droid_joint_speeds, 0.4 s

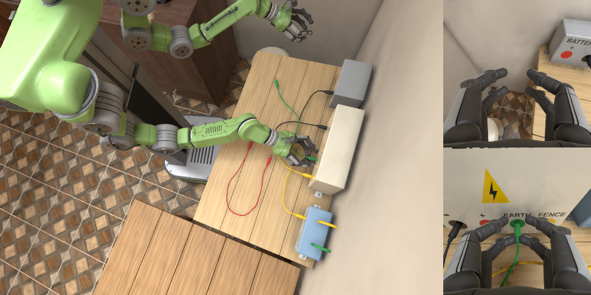R joints -12 -17 47 74 -13 -57 136, 652 -168 917, 85 -18 -50, -20 -98 1, 27, tips 18 -21 147, 18 21 147, -18 10 142, -18 -9 141. L joints 23 -28 62 76 41 -70 84, 601 331 959, 82 -1 -57, -1 -100 0, 32, tips 18 23 146, 18 -24 146, -18 -24 147, -18 24 147. Torso joints 712. Base. Camera 558 -413 1847, -23 25 -94, 97 16 -20

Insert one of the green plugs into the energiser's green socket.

[0.02, 0.09, -0.02, -0.08, 0.02, 0.02, -0.03, 0.79, 0.000, 0.000, 0.000, 0.000, 0.000, 0.000, 0.000, 0.000, 0.000, 0.000, 0.000, 0.000, 0.00, 0.01, 0.00, -0.01, 0.00, 0.00, 0.00, 0.75, 0.000, 0.000, 0.000, 0.000, 0.000, 0.000, 0.000, 0.000, 0.000, 0.000, 0.000, 0.000, 0.000, 0.000, 0.000, 0.000]
